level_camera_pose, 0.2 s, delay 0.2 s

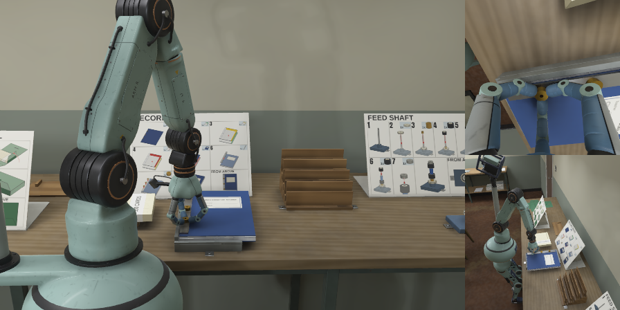R -127 631 1179, 0 100 1, 62 -1 79, 16, tips 0 -18 131, 13 7 132, -13 7 132. Base. Camera 683, 0 34 94, 100 -1 0
R468658545500600501562499579016t500500500i500500500m500500500 B500500500

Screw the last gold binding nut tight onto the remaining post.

R470655547500600501561499579023t500498501i505502500m496503500
